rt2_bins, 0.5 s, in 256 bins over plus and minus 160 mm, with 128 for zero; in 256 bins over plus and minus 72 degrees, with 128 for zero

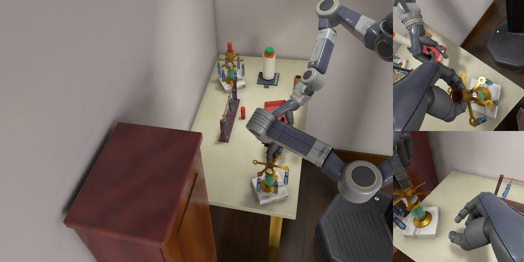R 473 -102 142, 10 62 -78, 99 -15 0, 9, tips 15 30 125, 15 64 125, 6 44 74, -10 40 66, -21 39 60. L 535 46 205, 13 16 -98, 58 79 20, 22, tips 13 -30 124, 24 -63 124, 6 -70 125, -10 -43 56, -22 -41 51. Base. Camera 724 829 1215, 5 -68 -73, -99 5 -11

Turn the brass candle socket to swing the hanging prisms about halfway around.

0 128 128 128 128 128 128 232 128 128 128 128 128 128 128 128 128 128 128 128 128 128 128 128 128 128 128 128 128 186 132 153 138 130 119 130 128 112 133 128 128 128 128 128 128 128 128 128
